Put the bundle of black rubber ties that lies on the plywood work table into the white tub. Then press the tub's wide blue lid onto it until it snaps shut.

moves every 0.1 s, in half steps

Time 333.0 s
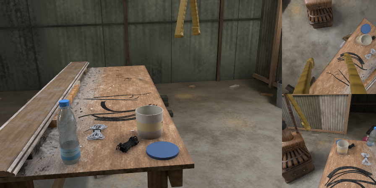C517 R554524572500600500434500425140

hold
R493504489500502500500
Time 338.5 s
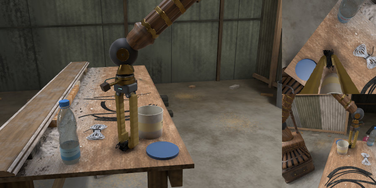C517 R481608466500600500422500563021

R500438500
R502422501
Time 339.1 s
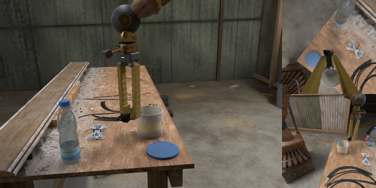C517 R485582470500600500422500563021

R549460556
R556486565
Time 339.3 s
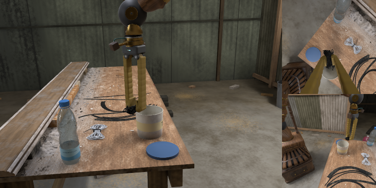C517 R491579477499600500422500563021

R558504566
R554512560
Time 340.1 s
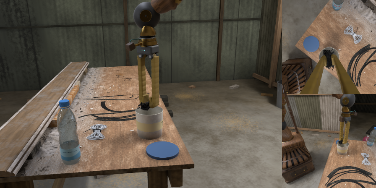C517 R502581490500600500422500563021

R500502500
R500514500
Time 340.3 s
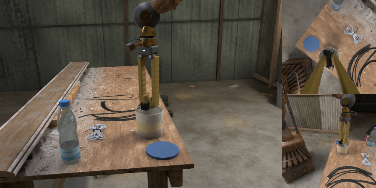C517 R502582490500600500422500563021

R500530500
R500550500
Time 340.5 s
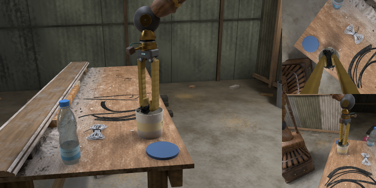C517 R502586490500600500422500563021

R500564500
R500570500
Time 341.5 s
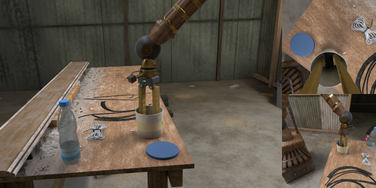C517 R502610490500600500422500563035

hold
hold
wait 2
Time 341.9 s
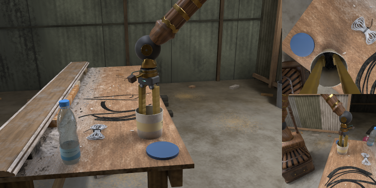C517 R502610490500600500422500563035

R500480500
R500456500
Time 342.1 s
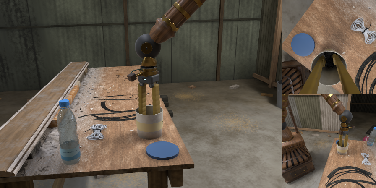C517 R502607490500600500422500563035

R500430500
R500414500501500498540
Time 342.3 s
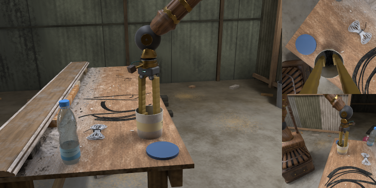C517 R502598490500600500422500563035

R500404500501500498540
R502404494503498497540
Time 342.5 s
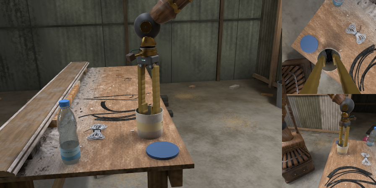C517 R502590490500600500422500563035

R511424466511492493540
R521450437517486487540
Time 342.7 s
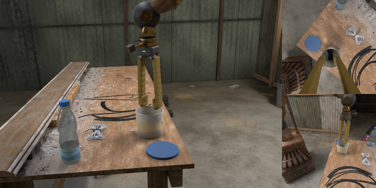C517 R503581487502600504420499561042

R524478422523484482540
R525496420525484481540
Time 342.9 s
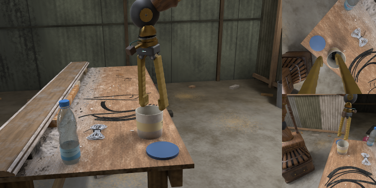C517 R507578476509598515416499554063

R525514424525482483540
R524526428525482483540
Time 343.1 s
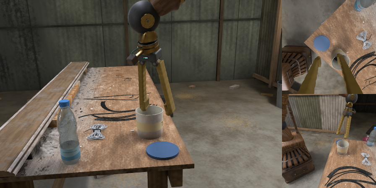C517 R509579470512597523413499549076

R521546437527482484540
R516564451526482485540
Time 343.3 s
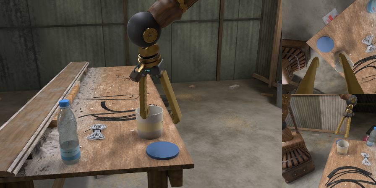C517 R512586461516591537409500541099

R511578468523484489539
R506580483520488492500
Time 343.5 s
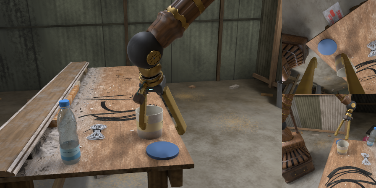C517 R513595458517587546407500536117

R502566494512492496500
R501546498
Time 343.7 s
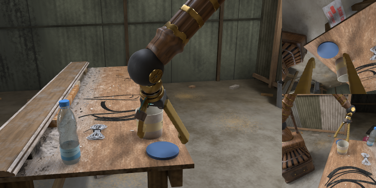C517 R513602458518585550406500534133

R500522500
R499506502
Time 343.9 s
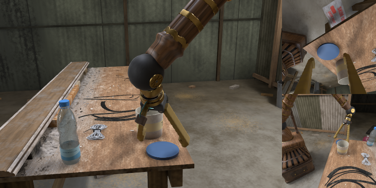C517 R513604458518585550406500534133

hold
hold
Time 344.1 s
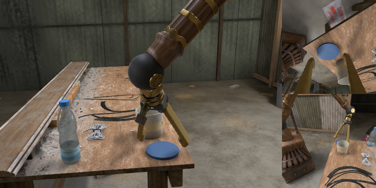C517 R513604458517585549406500534133

hold
hold
R500516500
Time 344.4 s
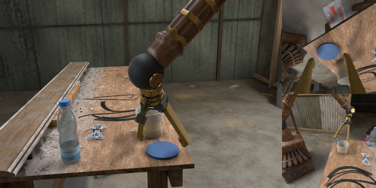C517 R513604458517585549406500534133

R501532498
R502534501
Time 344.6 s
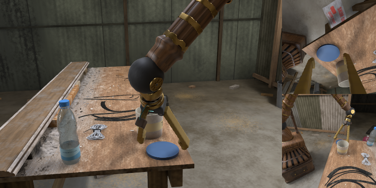C517 R513607458517585549406500534133

R502528501500500500478
R500518500
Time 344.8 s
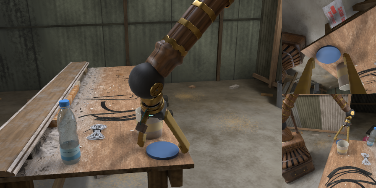C517 R513610458517585549406500534133

R500508500
hold
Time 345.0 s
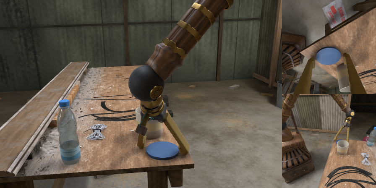C517 R513611458518585549406500534133

hold
hold
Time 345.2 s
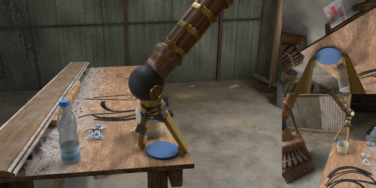C517 R513611458518585549406500534123

hold
hold
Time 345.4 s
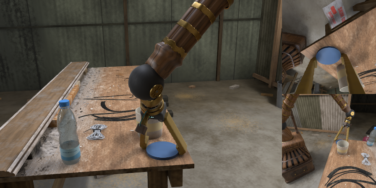C517 R513611458518585549406500534114

hold
R500486500
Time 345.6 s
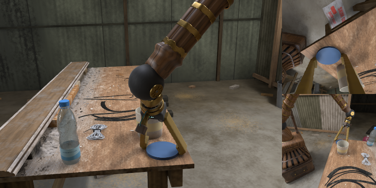C517 R513611458518585549406500534114

R500464500
R500434500
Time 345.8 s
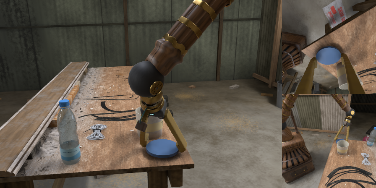C517 R513607458517585549406500534114

R499412502
R497398508498500499500
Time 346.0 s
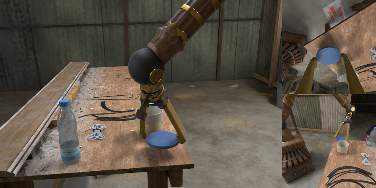C517 R513598458517585549406499534114

R498400518496500501500
R492410542493500502500
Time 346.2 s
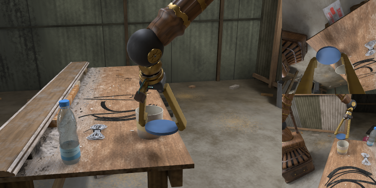C517 R512587460517586547406500534114

R485428565493500502500
R481464584493502502500
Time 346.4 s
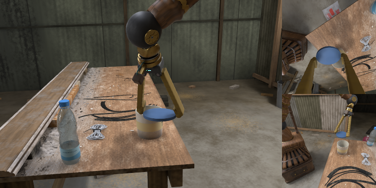C517 R511578467516588544406500534114

R479494596492500504500
R477510600492500504500
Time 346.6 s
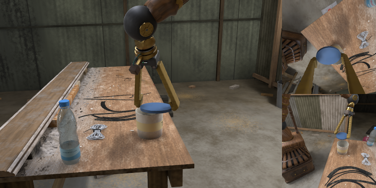C517 R508577478515590541406500534114

R479512594495500503500
R482510572497500503500
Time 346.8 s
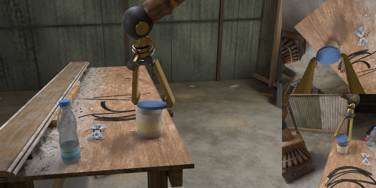C517 R505579488515591538406501534114

R488506549
R494502525499498502500
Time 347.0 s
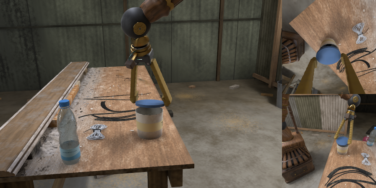C517 R504580494514592537406500535114

hold
R502498501502500501500
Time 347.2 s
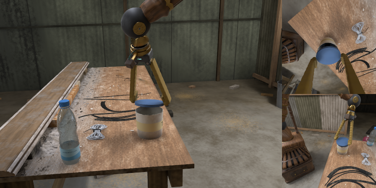C517 R504580495514592537406500534114

hold
R500502500502500501492
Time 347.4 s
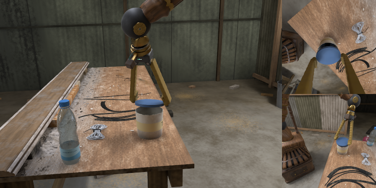C517 R504580495514592537406500534114

R501510498
R503520499500500500492
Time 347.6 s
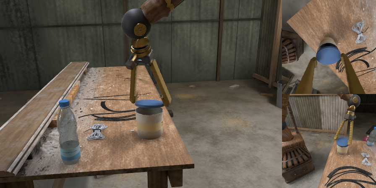C517 R504581495513592538406500534114

R501520498
R499514497
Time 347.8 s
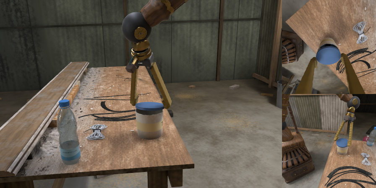C517 R504583495513592538406500534113

R497508497
R497506495
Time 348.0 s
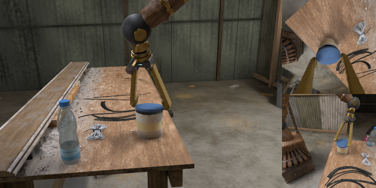C517 R504584494513592538406500534113

R499504491
R497502491
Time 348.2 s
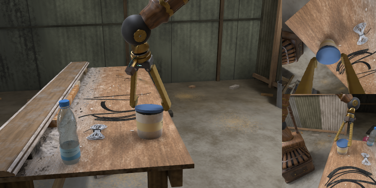C517 R503585493513592538406500534113

R498502493
R499504496
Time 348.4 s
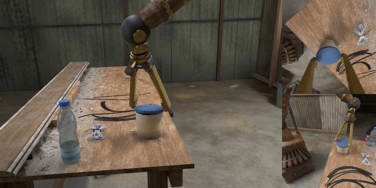C517 R503585493513592538406500534113

R499510497
R500516500498500499500
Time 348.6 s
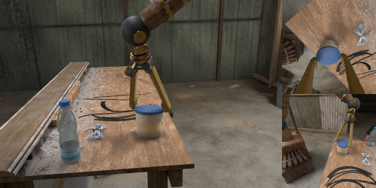C517 R503586492513592538406500534113

R500518500
R500520500
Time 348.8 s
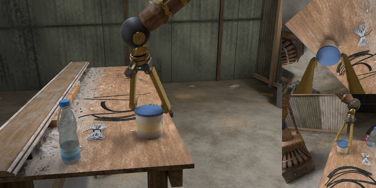C517 R503587492514592537406500534113

R502528501
R501534503
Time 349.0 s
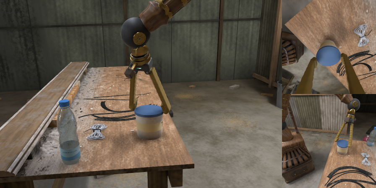C517 R503587492513592537406500534114

R501532503
R501526503
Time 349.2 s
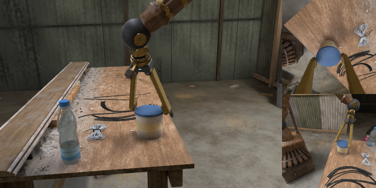C517 R503588492513592537406499535114

R501512503
R501498503
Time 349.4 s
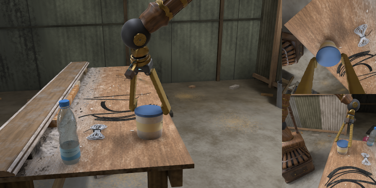C517 R503588492513592537406500534114

R501496503
hold
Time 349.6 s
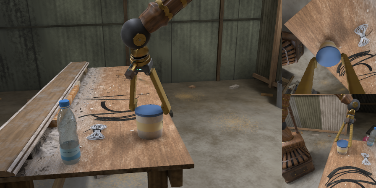C517 R503588492513592537406500534114

R500496500
hold
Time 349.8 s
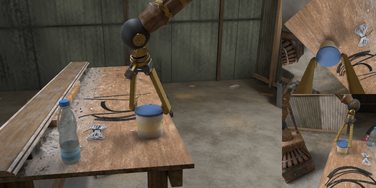C517 R503588492514592537406500534114

hold
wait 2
R500496500
